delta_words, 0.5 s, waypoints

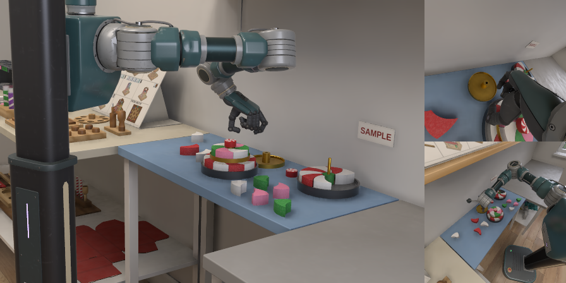R 115 419 1760, 2 100 5, 96 -1 -28, 25, tips 16 20 107, 17 74 108, 7 44 74, -10 40 66, -21 39 59. Base. Camera 1307, 1 24 97, 100 -3 0

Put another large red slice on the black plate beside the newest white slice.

R left 58 down 34 away 92 tipaway 1 cw 3 open 1t500500500i500500500m500500500r500500500l500500500 B500500500
